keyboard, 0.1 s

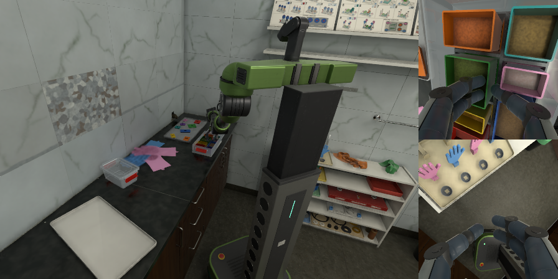R 721 678 1593, 31 94 -17, 60 -33 -73, 12, tips 0 -15 145, 12 14 147, -12 14 146. L 52 818 1551, -30 94 13, 89 33 -32, 8, tips 0 12 144, 12 -13 147, -12 -13 146. Base. Camera 866, 3 46 89, 100 -6 0

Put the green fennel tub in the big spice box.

L> z9 thumb 0 1 0
